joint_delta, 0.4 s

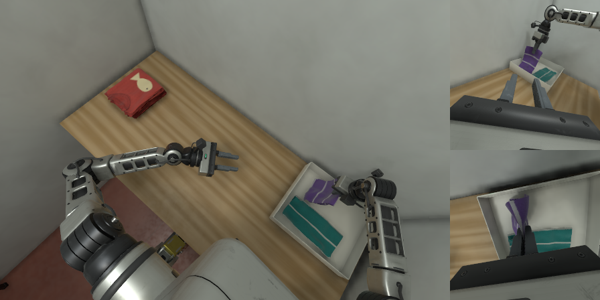R joints 88 28 -94 55 -91 78 24, 611 -235 925, 12 1 -99, 5 -100 0, 4. L joints 5 55 -23 122 -83 22 -45, 434 123 977, 56 -81 -17, -82 -57 1, 32. Torso joints 417. Base. Camera 224 61 1653, 31 16 -94, 63 -77 8

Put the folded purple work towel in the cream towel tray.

R487521500493499486472501
